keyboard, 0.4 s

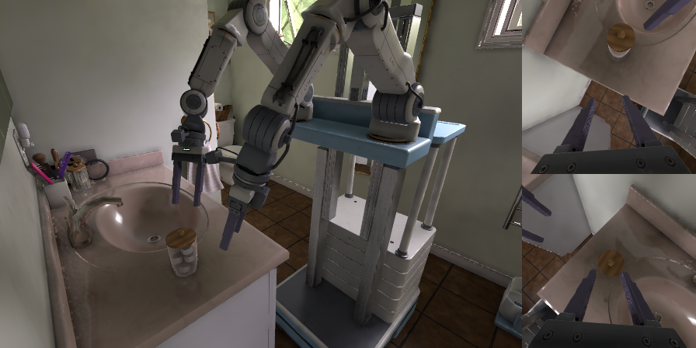R -191 318 567, -9 91 -41, -98 0 21, 47. L -64 331 442, -30 95 10, 30 0 96, 50. Camera 1382, 0 40 92, 100 0 0

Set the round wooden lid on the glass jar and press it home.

R> d11 r23 w16
